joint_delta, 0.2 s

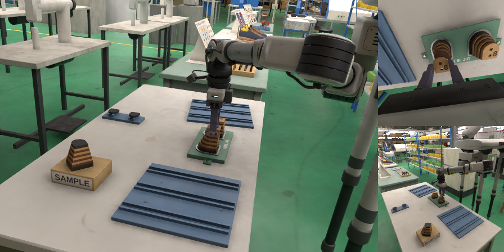R joints -83 107 88 132 75 82 -56, 573 97 104, -3 1 -100, 15 -99 -1, 37. Torso joints 612. Base. Camera 345 1025 494, 29 -87 -39, -93 -35 8

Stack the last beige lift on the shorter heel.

R508493512504516489502491 B500500500
